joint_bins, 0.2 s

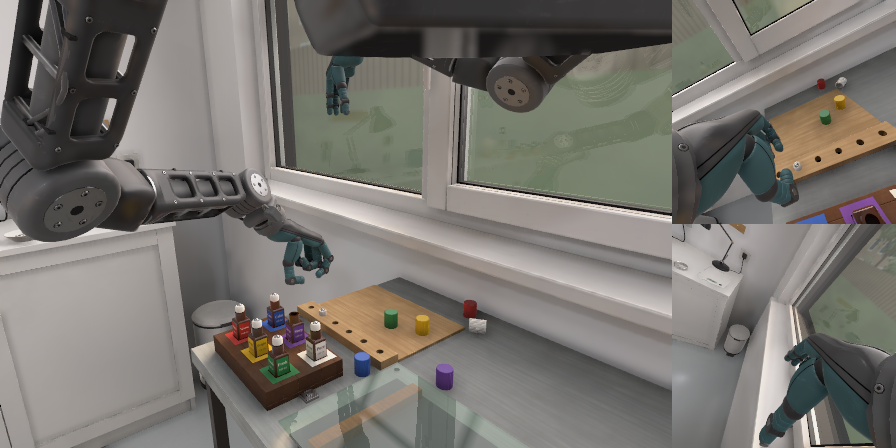R joints 58 8 -43 79 20 -90 39, 672 -45 421, 0 0 -100, 100 1 0, 96, tips 15 -12 123, 21 106 124, 4 106 125, -13 107 122. L joints 24 32 -51 87 66 -51 -33, 456 83 95, -13 -7 -99, -44 90 -1, 17, tips 17 -22 106, 18 -67 107, 7 -43 74, -10 -40 66. Torso joints 491. Camera -325 234 432, 93 -25 -27, -26 -96 -3

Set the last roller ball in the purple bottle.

128 128 128 128 128 128 128 255 128 128 128 128 128 128 128 128 128 128 128 128 128 118 119 117 112 140 115 41 128 128 129 127 122 130 127 128 129 128 128 129 128
